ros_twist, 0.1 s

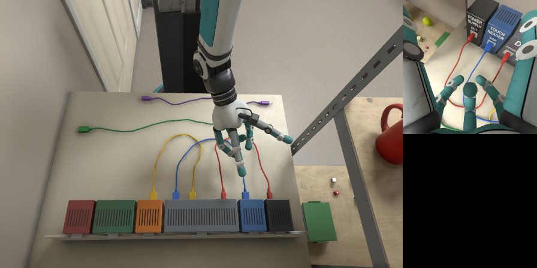R 537 23 105, 64 27 -72, -30 -77 -56, 95, tips 0 -125 123, 112 -36 129, 12 17 147, 13 -17 93, -20 -7 147. Base. Camera 768 -174 756, -41 13 -90, 19 98 6

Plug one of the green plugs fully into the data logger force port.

twist: {linear: {x: -0.091, y: 0.003, z: -0.012}, angular: {x: 0.01, y: -0.02, z: 0.67}}
gripper: {position: 0.095}
thumb: {thumb_x: 0.000, thumb_y: 0.000, thumb_z: 0.000}
index: {index_x: 0.000, index_y: 0.000, index_z: 0.000}
middle: {middle_x: 0.000, middle_y: 0.000, middle_z: 0.000}
ring: {ring_x: 0.000, ring_y: 0.000, ring_z: 0.000}
little: {little_x: 0.000, little_y: 0.000, little_z: 0.000}
cmd_vel: {linear: {x: 0.000, y: 0.000}, angular: {z: 0.00}}
